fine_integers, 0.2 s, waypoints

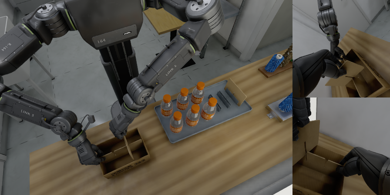R 532 -212 960, 7 34 -94, 100 -8 4, 0, tips 13 33 104, 14 45 105, 6 37 55, -8 36 49, -18 34 45. L 502 -107 1033, 22 -4 -97, -7 100 -6, 0, tips 13 -34 105, 14 -45 106, 5 -37 55, -8 -35 50, -18 -34 45. Base. Camera 766 -58 1610, -55 13 -83, 35 93 -9
53150,-21170,96036,-21221,-19826,-4188,0,1288,3328,10440,1384,4465,10527,562,3710,5533,-821,3569,4883,-1813,3389,4468,50205,-10733,103279,-1113,29167,-695,0,1286,-3373,10465,1380,-4487,10566,541,-3690,5547,-839,-3468,4959,-1822,-3415,4487,0,0,0

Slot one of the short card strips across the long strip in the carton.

53140,-21148,96043,-21220,-19827,-4185,0,1351,3955,10238,1511,3705,10246,560,3711,5523,-824,3579,4860,-1790,3392,4467,50161,-10784,102609,-1117,29171,-694,23,1391,-4143,10204,1507,-3712,10312,538,-3690,5536,-844,-3479,4950,-1799,-3418,4475,-1,-6,2
